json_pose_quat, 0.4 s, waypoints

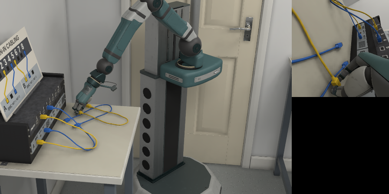R -81 -590 15, -41 -12 -91, 29 -96 -1, 2, tips 15 34 124, 16 59 126, 7 44 70. Base. Camera 1360 -1618 949, -63 64 -44, 71 71 1
{"arm": {"position": [-0.081, -0.590, 0.015], "rotation": [0.029, 0.966, 0.143, -0.214], "gripper": 0.002, "thumb": [0.015, 0.034, 0.124], "index": [0.016, 0.059, 0.126], "middle": [0.007, 0.044, 0.070]}, "base": [0.000, 0.000, 0.000]}

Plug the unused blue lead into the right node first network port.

{"arm": {"position": [-0.076, -0.591, 0.022], "rotation": [0.031, 0.964, 0.149, -0.216], "gripper": 0.000, "thumb": [0.016, 0.044, 0.121], "index": [0.018, 0.047, 0.122], "middle": [0.007, 0.044, 0.065]}}
